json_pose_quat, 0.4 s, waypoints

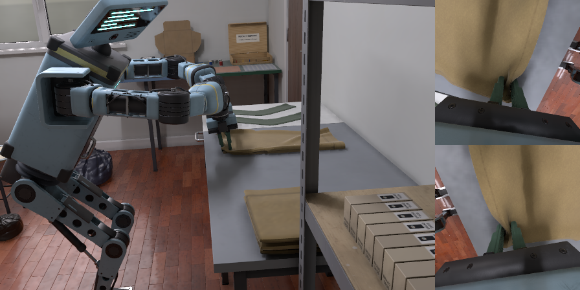R 569 -79 16, 13 1 -99, 99 1 13, 17. L 573 97 15, 13 -1 -99, -99 2 -13, 16. Base. Camera 448 -1601 570, 5 94 -34, 100 -8 -5
{"right": {"position": [0.569, -0.079, 0.016], "rotation": [0.045, 0.703, 0.708, 0.049], "gripper": 0.017}, "left": {"position": [0.573, 0.097, 0.015], "rotation": [0.043, -0.700, 0.711, -0.049], "gripper": 0.016}, "base": [0.000, 0.000, 0.000]}

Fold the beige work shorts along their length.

{"right": {"position": [0.571, -0.080, 0.013], "rotation": [0.047, 0.703, 0.708, 0.052], "gripper": 0.006}, "left": {"position": [0.575, 0.098, 0.012], "rotation": [0.046, -0.702, 0.709, -0.050], "gripper": 0.005}}
